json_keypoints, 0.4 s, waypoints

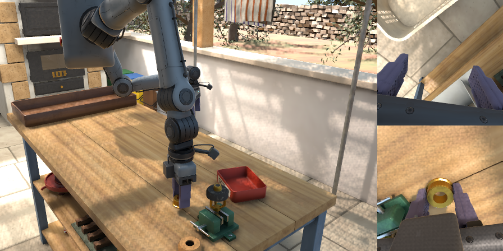R 186 -664 843, 0 1 -100, -6 100 1, 40. L 525 211 778, 7 -6 -100, -58 -82 1, 94. Camera -47 -1444 1370, 29 89 -36, 95 -31 1
{"right": {"points": [186.1, -664.9, 962.7, 187.7, -694.1, 842.5, 184.0, -634.2, 842.9]}, "left": {"points": [516.7, 217.8, 897.6, 491.9, 164.1, 778.6, 557.5, 257.3, 777.5]}}

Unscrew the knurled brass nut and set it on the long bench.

{"right": {"points": [186.3, -664.4, 936.9, 180.1, -702.7, 816.8, 190.5, -625.4, 816.9]}, "left": {"points": [517.3, 217.4, 897.9, 492.6, 163.7, 778.9, 558.2, 256.9, 777.8]}}
